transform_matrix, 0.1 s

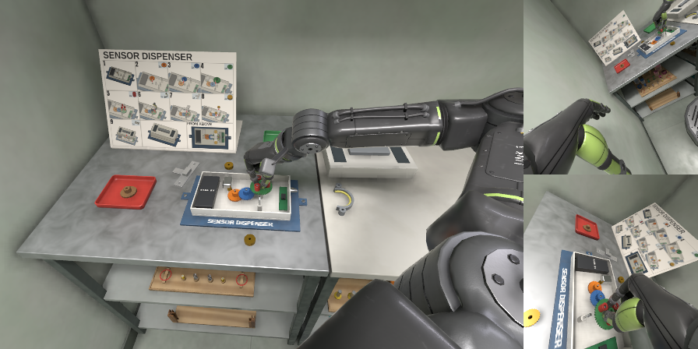R 440 -297 880, 1 1 -100, 96 26 1, 0, tips 15 38 124, 16 55 126, 7 45 65, -10 42 58, -21 41 52. L 267 414 1075, 0 0 -100, -85 53 0, 96, tips 15 12 123, 21 -106 124, 4 -106 125, -13 -107 122, -28 -104 102. Base. Head -36 45. Camera 86 -47 1344, 57 -41 -71, -59 -81 0
right matrix: -0.265 0.964 0.013 0.440 0.964 0.265 0.009 -0.297 0.005 0.014 -1.000 0.880; gripper: 0.000; thumb: 0.015 0.038 0.124; index: 0.016 0.055 0.126; middle: 0.007 0.045 0.065; ring: -0.010 0.042 0.058; little: -0.021 0.041 0.052
left matrix: -0.526 -0.850 -0.002 0.267 -0.850 0.526 0.000 0.414 0.001 0.002 -1.000 1.075; gripper: 0.096; thumb: 0.015 0.012 0.123; index: 0.021 -0.106 0.124; middle: 0.004 -0.106 0.125; ring: -0.013 -0.107 0.122; little: -0.028 -0.104 0.102
base: 0.000 0.000 0.000
head: -0.628 0.788

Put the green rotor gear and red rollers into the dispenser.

right matrix: -0.252 0.968 0.013 0.442 0.968 0.252 0.008 -0.298 0.005 0.014 -1.000 0.877; thumb: 0.016 0.046 0.122; index: 0.017 0.048 0.123; middle: 0.007 0.045 0.066; little: -0.022 0.041 0.053
head: -0.625 0.788
